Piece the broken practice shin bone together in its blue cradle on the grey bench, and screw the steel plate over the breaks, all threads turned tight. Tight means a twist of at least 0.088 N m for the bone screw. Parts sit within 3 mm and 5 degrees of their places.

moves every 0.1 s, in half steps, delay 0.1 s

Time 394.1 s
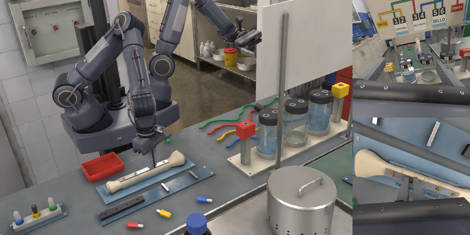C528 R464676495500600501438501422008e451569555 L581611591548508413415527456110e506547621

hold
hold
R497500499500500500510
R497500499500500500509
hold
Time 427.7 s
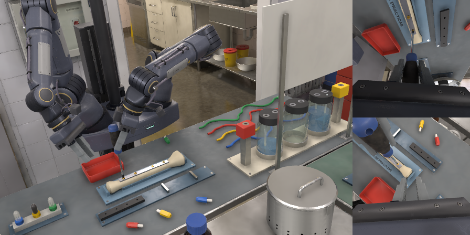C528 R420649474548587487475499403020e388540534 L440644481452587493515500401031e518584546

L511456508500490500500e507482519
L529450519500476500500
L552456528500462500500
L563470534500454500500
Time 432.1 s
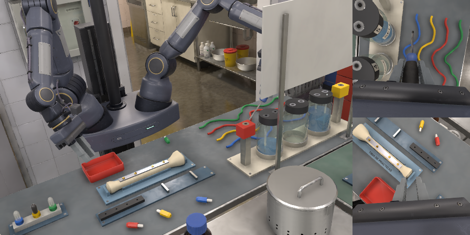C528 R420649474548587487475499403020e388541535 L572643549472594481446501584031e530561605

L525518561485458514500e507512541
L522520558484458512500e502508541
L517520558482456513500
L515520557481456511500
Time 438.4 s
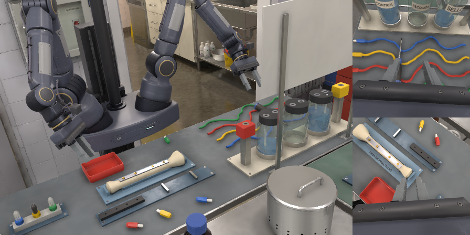C528 R420649474548587487475499403020e388541535 L570652588532572438411500454050e505547623

done
